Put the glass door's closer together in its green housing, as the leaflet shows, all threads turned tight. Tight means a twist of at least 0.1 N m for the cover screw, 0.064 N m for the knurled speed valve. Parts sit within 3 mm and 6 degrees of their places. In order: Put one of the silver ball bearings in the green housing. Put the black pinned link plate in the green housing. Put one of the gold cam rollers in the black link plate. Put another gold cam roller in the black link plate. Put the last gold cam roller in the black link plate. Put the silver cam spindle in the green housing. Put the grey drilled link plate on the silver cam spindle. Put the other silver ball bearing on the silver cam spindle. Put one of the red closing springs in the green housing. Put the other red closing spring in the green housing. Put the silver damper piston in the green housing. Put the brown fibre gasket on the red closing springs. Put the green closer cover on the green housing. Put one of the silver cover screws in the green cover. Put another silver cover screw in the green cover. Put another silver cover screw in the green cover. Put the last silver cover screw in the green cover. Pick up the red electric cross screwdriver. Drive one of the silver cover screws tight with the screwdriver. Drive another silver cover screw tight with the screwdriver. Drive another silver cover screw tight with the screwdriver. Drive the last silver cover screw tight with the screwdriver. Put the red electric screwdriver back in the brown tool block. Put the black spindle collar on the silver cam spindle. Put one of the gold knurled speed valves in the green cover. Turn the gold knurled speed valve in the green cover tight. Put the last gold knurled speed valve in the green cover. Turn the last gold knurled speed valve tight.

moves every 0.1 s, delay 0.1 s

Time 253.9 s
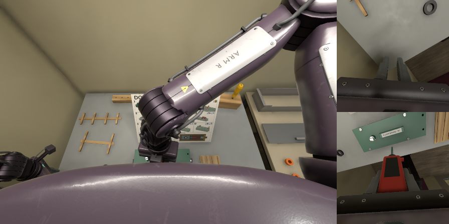C560 R494624272496598481599501485042e556522310 L378661267500600500577500436018e374541211 E500560

R540506499500488499500e524494495
R525514499500492499500
R512519499500496500500
R504514499
hold
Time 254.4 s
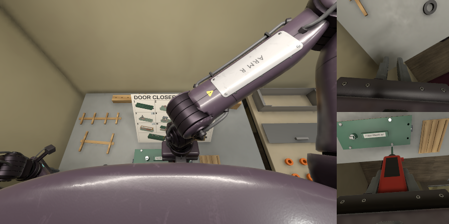C560 R509631272500598480600500501042e567522309 L378662267500600500577500436018e374541212 E500560

hold
hold
R501503501
R501508502
R501507502
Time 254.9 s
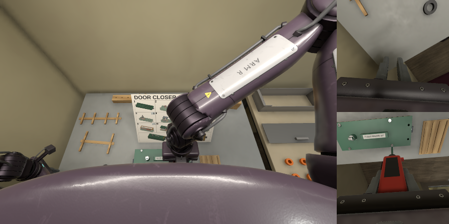C560 R509633272500598480600500501042e566523309 L378661267500600500577500436018e374541212 E500560

R500503500
R501502499
R501503498
R501504499
R501505500
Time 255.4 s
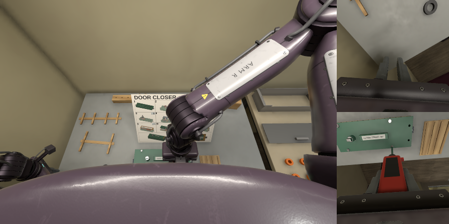C560 R509635273500598480600500501042e566525310 L378662267500600500577500436018e374541212 E500560

R501506500
hold
hold
R502506500
hold
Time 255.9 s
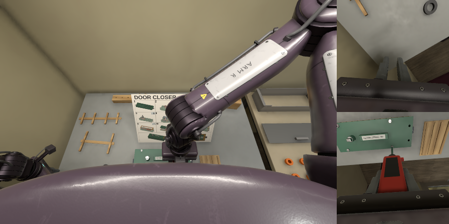C560 R508635273501598480600500501042e565526310 L378662267500600500577500436018e374541212 E500560

hold
hold
R501506500
hold
hold
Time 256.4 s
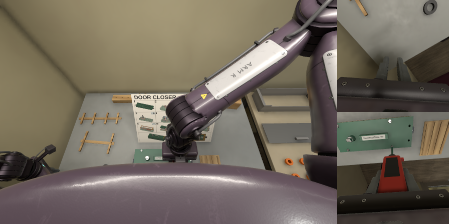C560 R508635273501598480600500501042e565526311 L378662267500600500577500436018e374541212 E500560

hold
hold
hold
hold
R501505500
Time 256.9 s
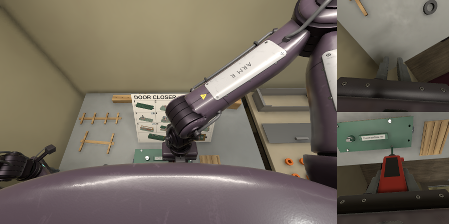C560 R509636273501598480600500501042e565526311 L378662267500600500577500436018e374541212 E500560

R501505500
hold
hold
R501505500
hold
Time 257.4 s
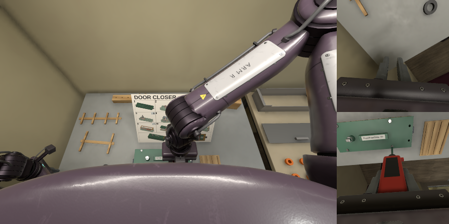C560 R508636273501598480600500501042e565526311 L378662267500600500577500436018e374541212 E500560

hold
hold
R501505500
hold
hold
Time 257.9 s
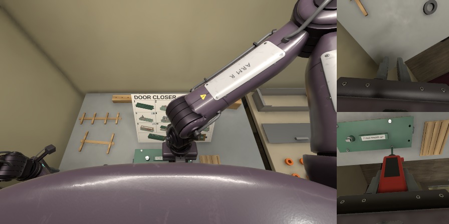C560 R509636273501598479600500502041e565526311 L378662267500600500577500436018e374541212 E500560

hold
hold
hold
hold
hold
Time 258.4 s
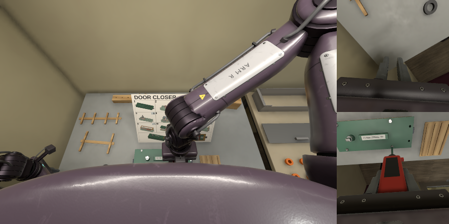C560 R509636273501598479600500503042e565526311 L378662267500600500577500436018e374541212 E500560

R501506500
hold
hold
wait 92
R502503500501499501500
R502500500501498501500
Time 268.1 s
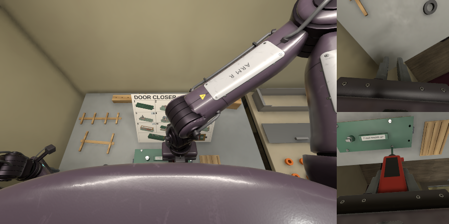C560 R508636273501598479600500502042e565526311 L378662267500600500577500436018e374541212 E500560

R501497500501497501500
R501495499501497501500
R500495499
hold
hold
